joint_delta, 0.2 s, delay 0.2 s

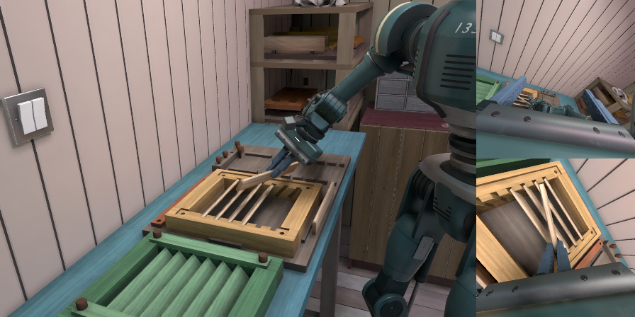R joints 36 29 -60 124 7 -107 24, 441 -139 122, 60 -20 -77, 42 -75 52, 8. L joints 82 44 -8 143 -89 84 67, 284 101 574, 60 -78 -18, -70 -62 35, 110. Torso joints 485. Base. Camera 713 720 529, -19 -90 -38, -97 22 -4

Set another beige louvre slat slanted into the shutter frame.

R535455410487467514413492 B500500500
